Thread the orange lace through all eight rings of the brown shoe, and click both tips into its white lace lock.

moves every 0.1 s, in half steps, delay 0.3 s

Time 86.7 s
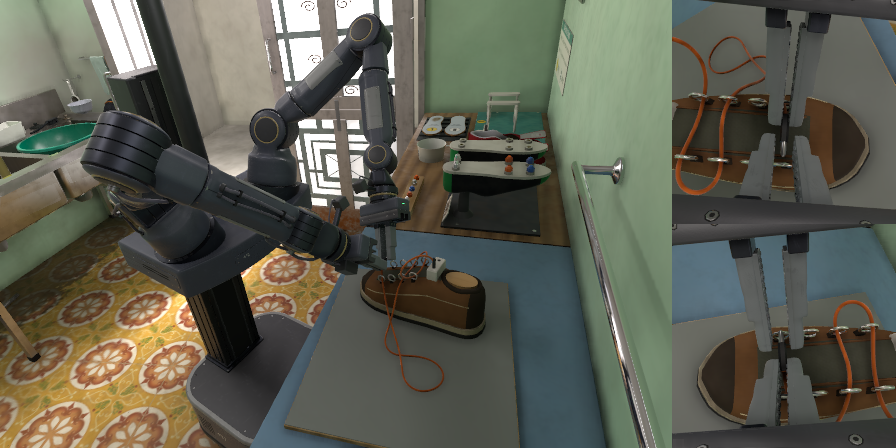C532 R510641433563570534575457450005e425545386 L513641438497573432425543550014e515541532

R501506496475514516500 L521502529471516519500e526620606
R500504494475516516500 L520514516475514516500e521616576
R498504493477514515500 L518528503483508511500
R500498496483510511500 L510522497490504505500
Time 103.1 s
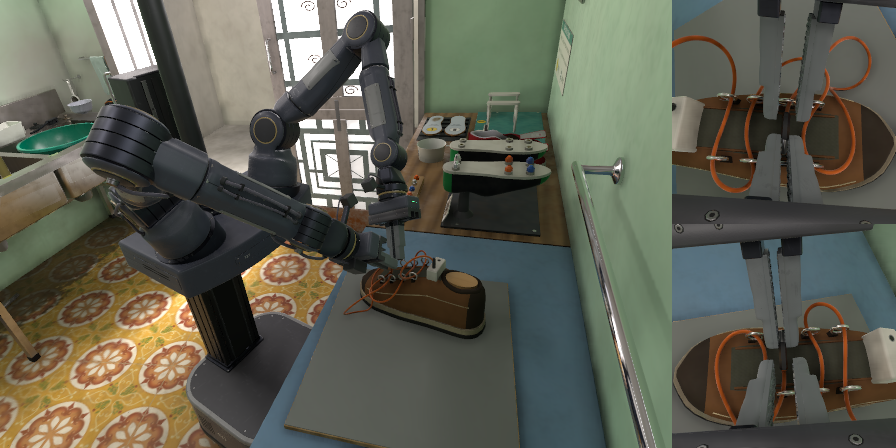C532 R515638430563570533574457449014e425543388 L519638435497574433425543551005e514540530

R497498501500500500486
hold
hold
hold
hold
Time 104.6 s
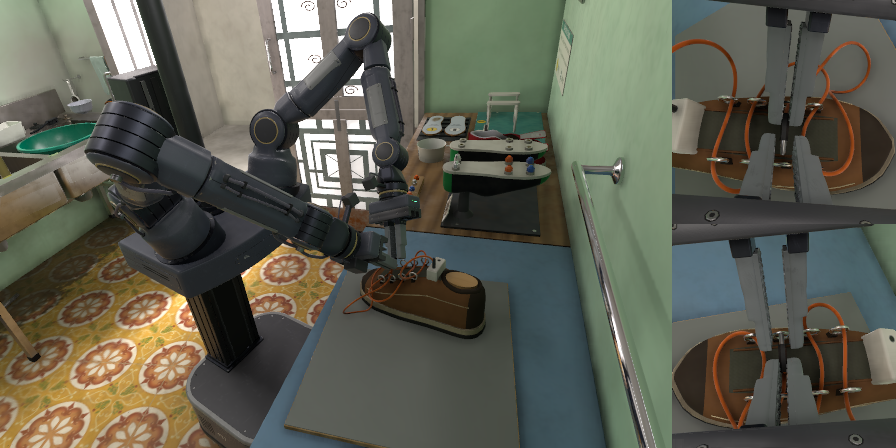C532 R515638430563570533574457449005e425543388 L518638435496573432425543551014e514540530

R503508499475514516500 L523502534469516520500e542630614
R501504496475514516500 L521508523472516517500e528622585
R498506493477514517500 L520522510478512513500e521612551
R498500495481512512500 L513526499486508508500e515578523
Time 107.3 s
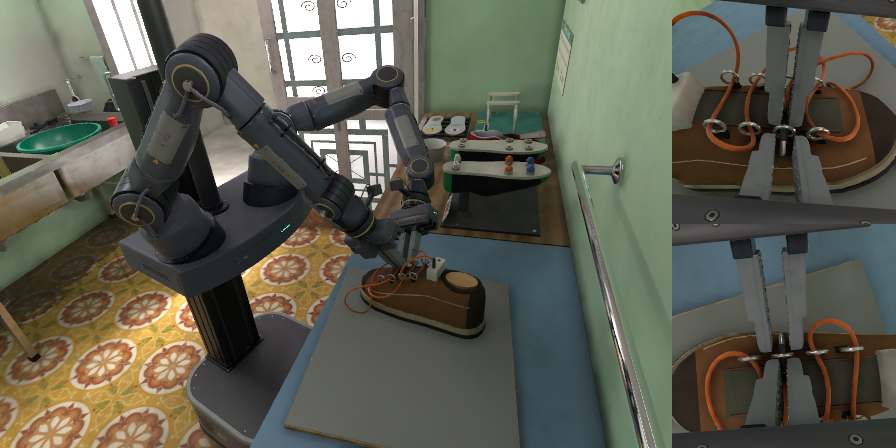C532 R521642434554584508574457449005e443530427 L524644438474551418426543551014e526576554

hold
hold
hold
hold
R496500499500500500510
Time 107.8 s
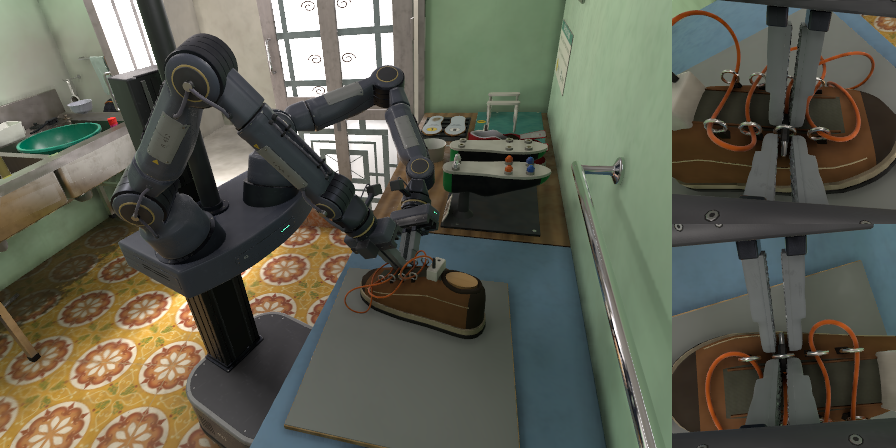C532 R521642434554584508575457450005e443530426 L524644438474551418426543551006e526576553

R496500499500500500509
hold
R498498499
R495488502500500500506 L501500503
R489472507 L505502508
R481458510501500498500 L510504514
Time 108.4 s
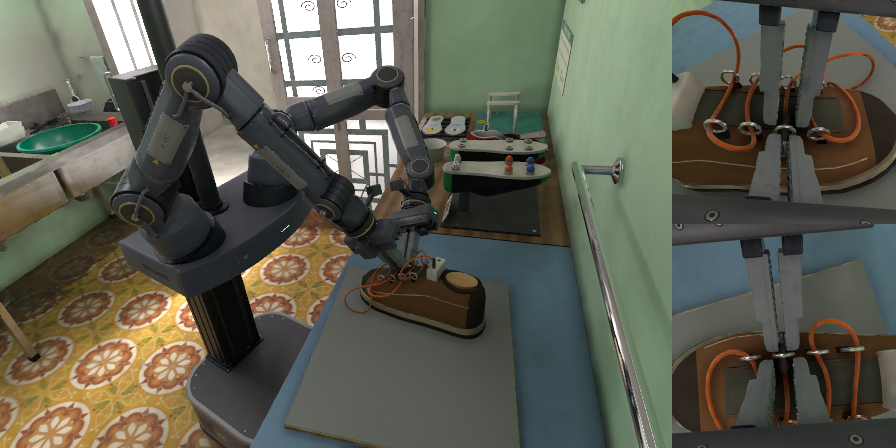C532 R520642434554584508575457450014e443530426 L524644438474551418426543551005e526576553

R480452514 L511504515
R483454522508496496500 L511502517
R494458532518488492500 L510498519499500502500
R500462534528484487500 L508486524497500503500
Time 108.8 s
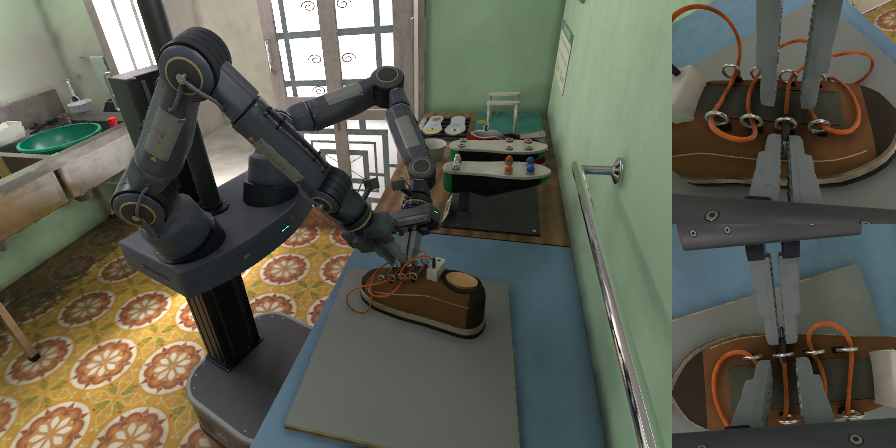C532 R518637436554584508575456449020e437524429 L526645440474551418426543551005e526577555

R506466534532482484500 L504470529497500503500
R507468537532480482500 L499458538496498505500
R509470538533480480500 L496454539495498507500
R507470537532480482500 L496454539493500506500
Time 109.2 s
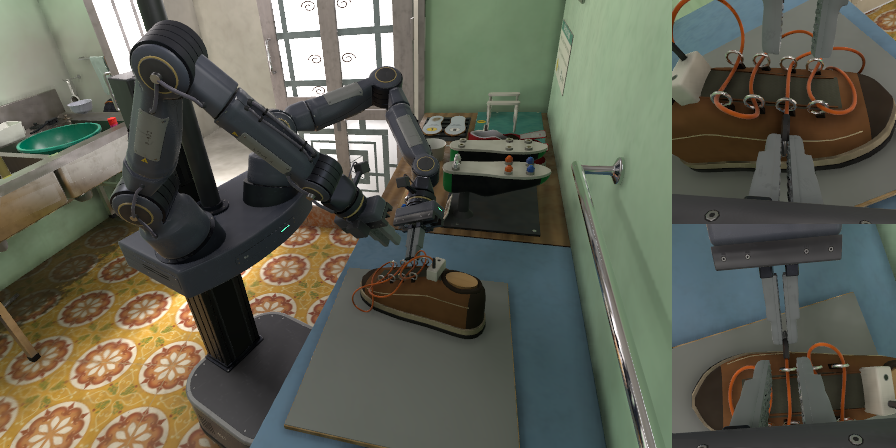C532 R517629442558578524576459450020e431526413 L528644444473550418425543550005e524576560

R508470535532480482500e486594396 L497454537493500506500
R507470537534480483500 L497454537495500507500
R506470534534480483500 L499454538495500507500
R506470534532480482500 L497454537493500506500
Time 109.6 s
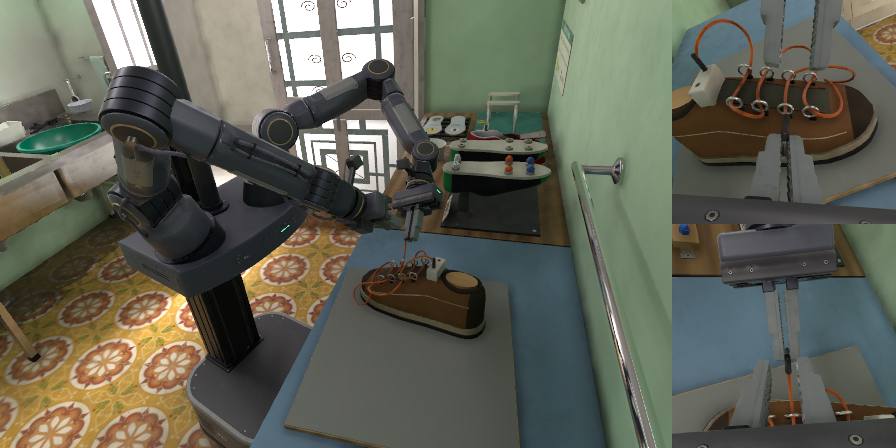C532 R520623450562563547578460452020e427541391 L528635452472546416423542548005e519572569

R506470534532480482500 L498454540493498506500
R504468534532482482500 L497454537493498506500
R504468534532482482500 L499454538495500507500
R503468533534480483500 L496454539495500507500
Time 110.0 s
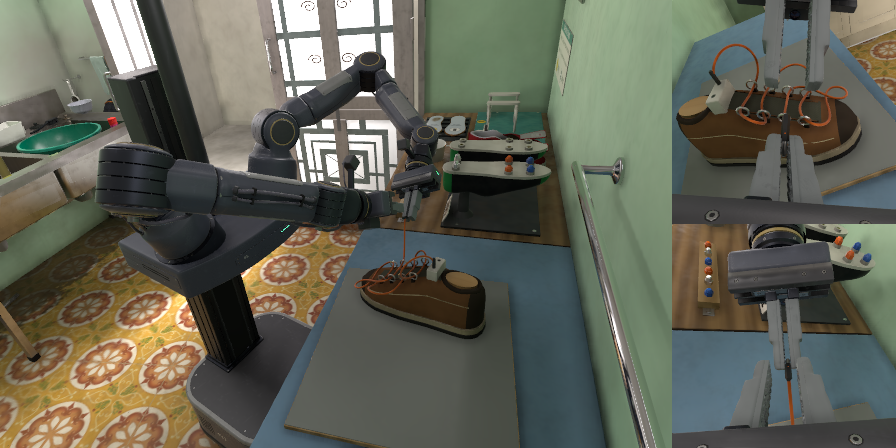C532 R521617457560542568580462454020e426562378 L528625460471542414421540546005e513568576

R503468531534480483500 L499452538495500507500
R502476524526484486500 L497464531494500504500
R500488513 L499482515
R499496504 L497494503
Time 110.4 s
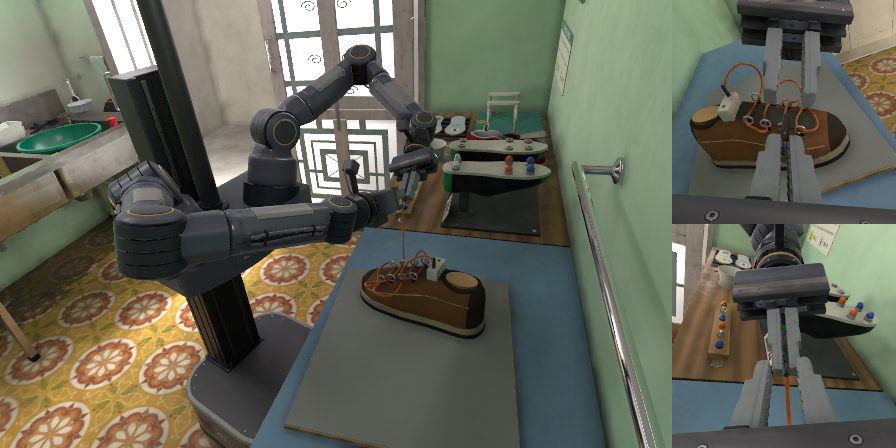C532 R523611463553518583582463456020e429583373 L528616468470537412418537544005e507563582

hold
hold
hold
hold
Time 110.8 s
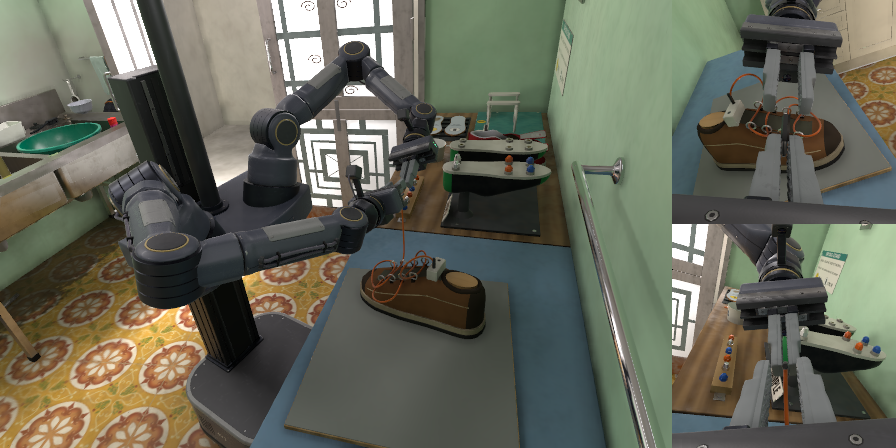C532 R523608466549508587582463457020e430587374 L528613471469535412418537543005e505563583

hold
hold
hold
hold
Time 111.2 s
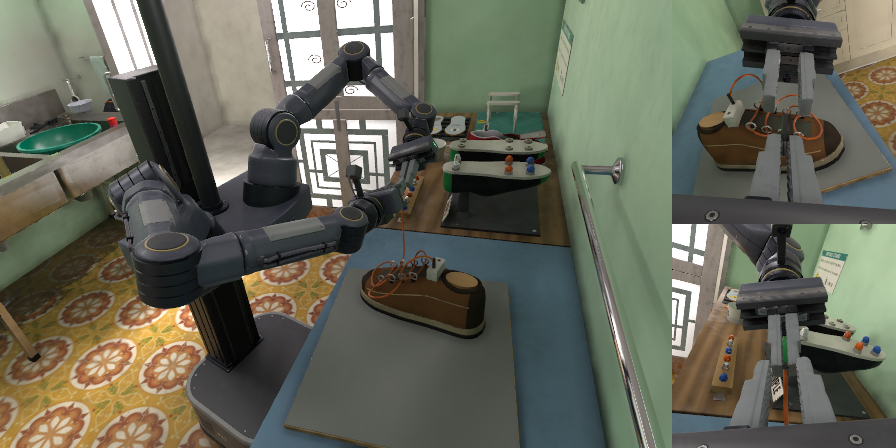C532 R523608466549508587582463457020e430587374 L528613471469535412418537543005e505563583

R504506506
R508512512
R511514515
R510510512498502499500
R507506509
R502502505
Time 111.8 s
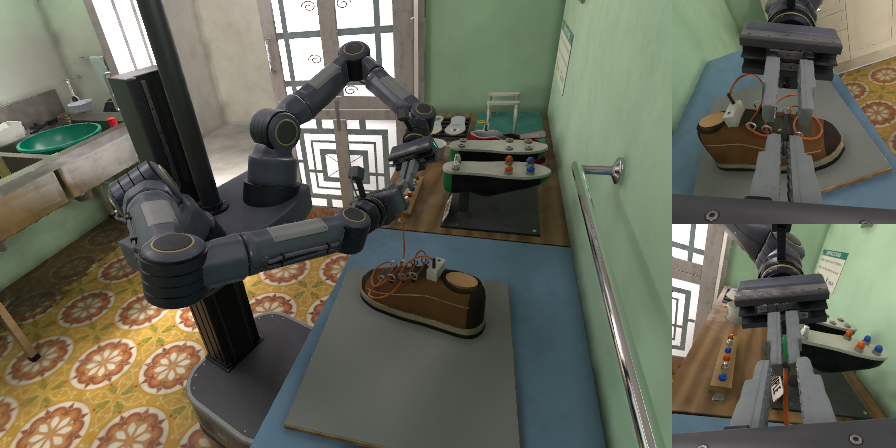C532 R525610468549508587582463457020e432589375 L528613471469535412418537543005e505562583

hold
hold
R496500499500500500480
hold
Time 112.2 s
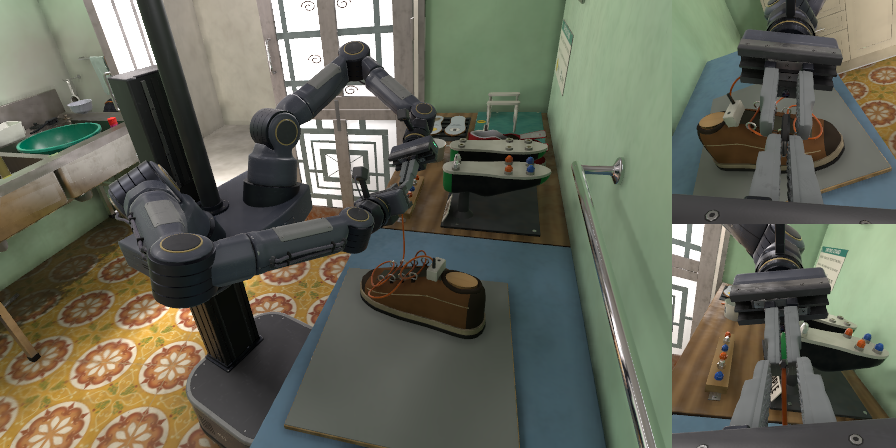C532 R526612469550509586582462457020e434589376 L528613471469535412418537543005e505562583

hold
hold
R497498501
hold
L498498499500498500510
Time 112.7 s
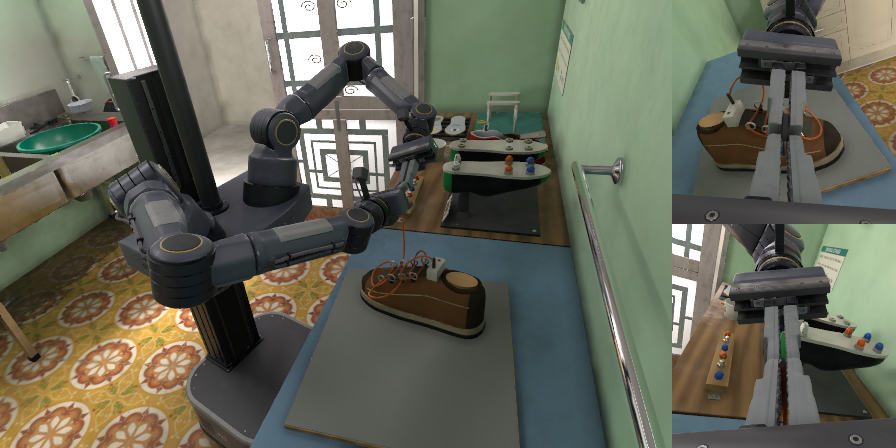C532 R526612469550509586582462457005e433589376 L528613471469535412418537543005e505562583

L498498499500498500509
hold
hold
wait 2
R497498497501502503500 L497500501
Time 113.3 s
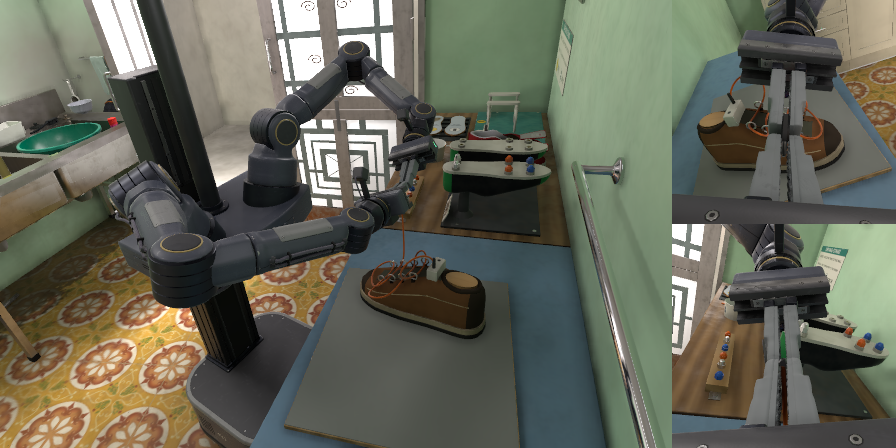C532 R526612469550509586582462457005e434589376 L528613471470535411418537543013e505562583

R502500484498512510500 L502504507
R509502471497522520500 L508508514
R512502462495528526500 L511510515
R513500460496530526500 L512510513
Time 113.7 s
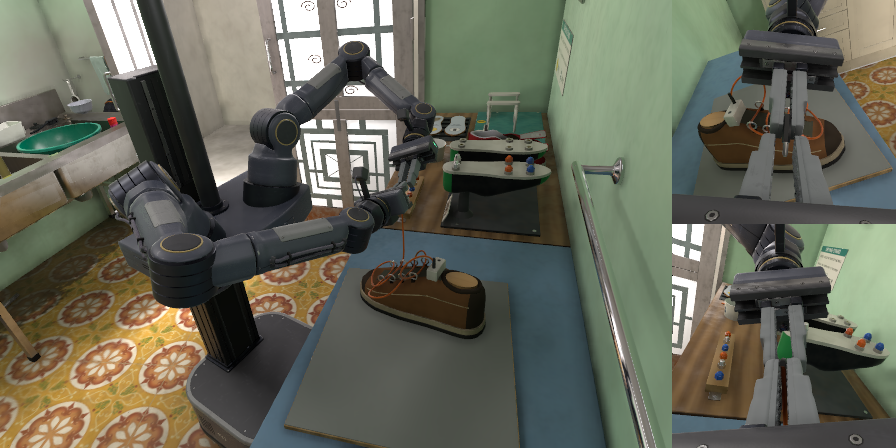C532 R526612469551510586582464456005e433588376 L528613471470535411418537543014e505563583

R510502461496530526500 L512510502501498503500
R510502461495530526500 L512510492502494507500e510514495
R508504462495530526500 L511506481502492507500e514516492
R508502460495530526500 L508504478502492507500e514514490
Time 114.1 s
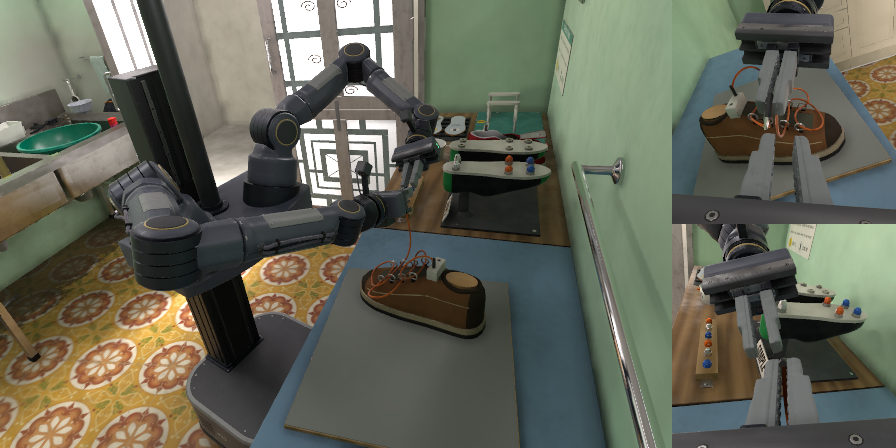C532 R529612461563522574577476441005e430576375 L531615474470535411417537543014e506564584

R508504462496528528500 L507502475502492507500e514504486
R508504460496528528500 L505504476499492508500
R508504462495530526500 L506502479500492506500
R507502460495530526500 L505502476502492507500
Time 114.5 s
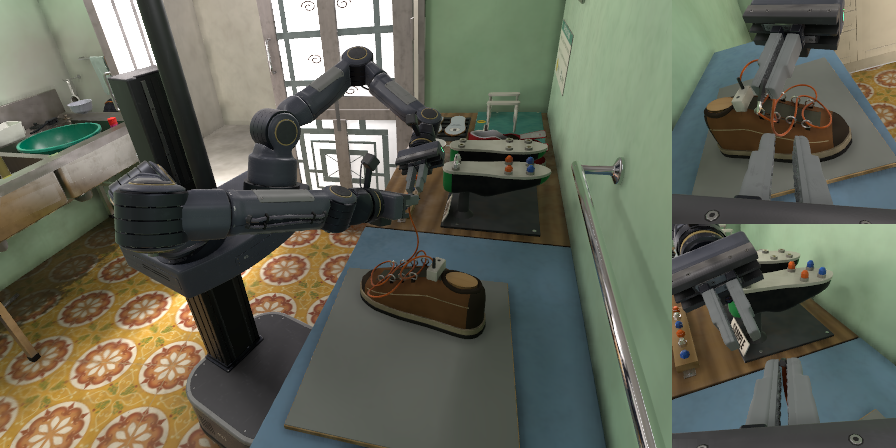C532 R532613453572537559566488426005e429559381 L533617470473535410414532539014e508567582

R506502462495530526500 L507502477502492507500
R505502459495530526500 L507504477499492508500
R504504461494530528500 L507504477500492506500
R504502461496530528500 L507504477502492507500
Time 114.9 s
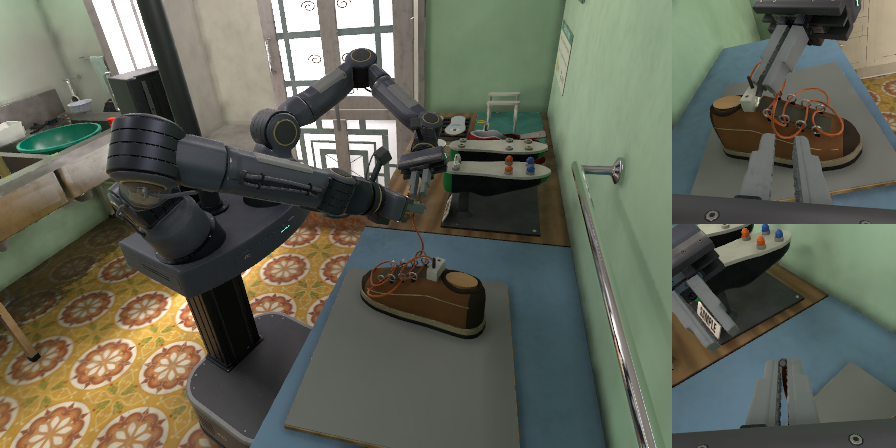C532 R534615446574553543552497414005e430540394 L535618465476534409410527534014e511568579

R504502461495530526500 L507502477502492507500
R503502458495530526500 L507504477502492507500
R501504458494528528500 L505504476500492506500
R501502458494530528500 L507504477500492506500
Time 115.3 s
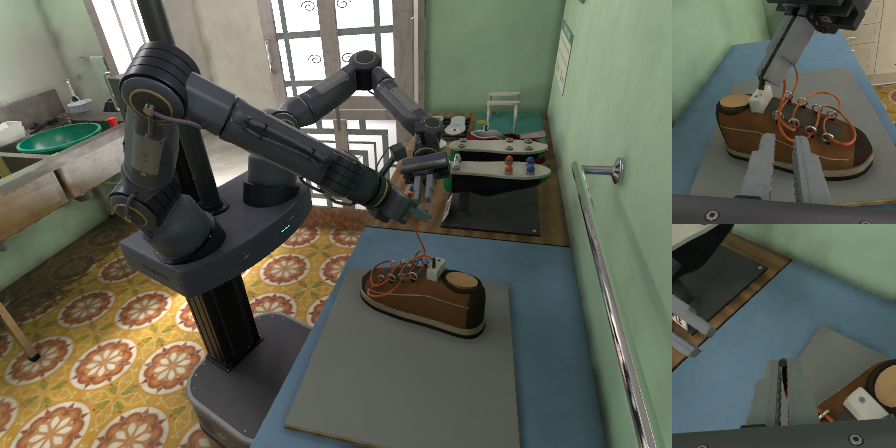C532 R535615438569567526533503405005e434525420 L537619461479532408407522529014e513569577

R500504460494530528500 L507502477501492509500
R500504460495530526500 L507502477502492507500
R501508458495530526500 L505504476502492507500
R500512461495528524500 L507504477500492506500
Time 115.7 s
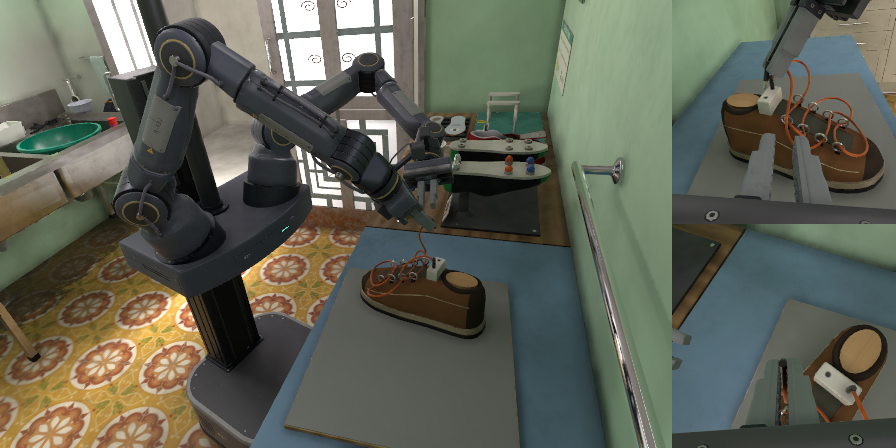C532 R536616430559580510512504401005e440524442 L539620456482532407404517524014e516570574

R498526476496520518500 L507502477499492508500
R497538486498510510500 L506502479500492506500
R497530497 L501502485500496504500
hold
